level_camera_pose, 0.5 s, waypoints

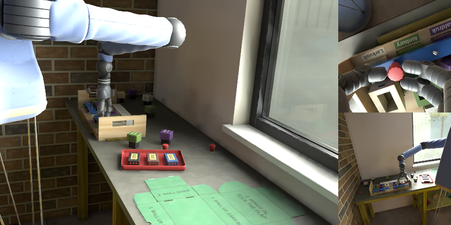R -291 584 1802, -1 100 0, 4 0 100, 23, tips 0 -24 159, 15 22 160, -15 21 159. Base. Camera 1518, 2 28 96, 100 -6 0
R427646700499600500504500600023t500500500i500500500m500500500 B500500500

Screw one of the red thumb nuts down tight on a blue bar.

R428646701499600500421500561026i500501500m500502500
